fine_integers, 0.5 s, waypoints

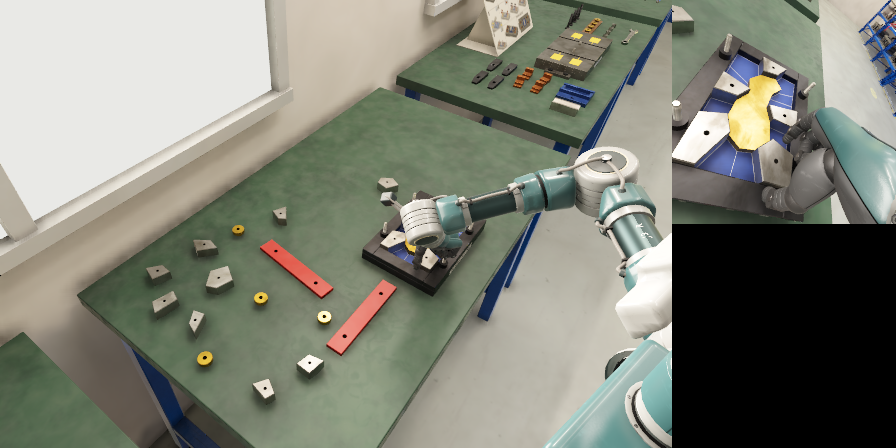R 540 -260 894, 8 1 -100, 7 -100 0, 40, tips 15 9 124, 15 85 126, 6 43 74, -10 40 70, -22 39 58. Base. Camera 99 374 1696, 56 -45 -69, -61 -79 2
54040,-25977,89386,-31290,-1084,-1335,4021,1472,891,12425,1550,8476,12562,648,4349,7360,-995,4008,7006,-2157,3906,5816,0,0,0

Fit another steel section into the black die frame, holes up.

53946,-25076,92233,-31235,-1564,-1311,3328,1471,1396,12425,1487,8059,12562,649,4355,7403,-993,4010,6661,-2155,3907,5983,16,-19,-1
